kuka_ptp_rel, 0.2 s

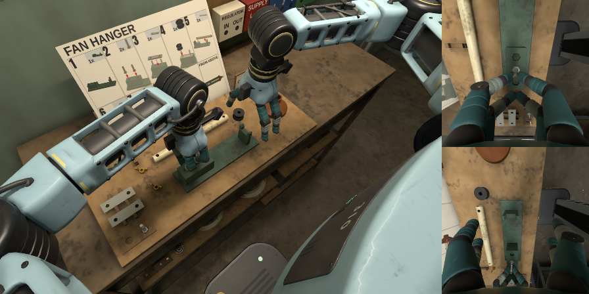R joints 83 51 -85 121 86 -92 -108, 399 -155 158, 0 0 -100, -100 3 0, 112, tips 19 -66 131, 19 66 131, -19 66 131, -19 -66 131. L joints 81 23 -91 102 -99 87 -103, 418 26 111, 0 0 -100, -100 3 0, 1, tips 19 9 131, 19 -8 131, -19 -5 130, -19 7 130. Torso joints 754. Base. Camera 161 178 625, 39 -38 -84, -65 -76 5

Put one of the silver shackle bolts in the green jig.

L: PTP_REL {A1 -0.19, A2 -2.14, A3 -0.15, A4 -1.46, A5 -0.21, A6 -0.07, A7 0.70}
L: GRIP(0.0)
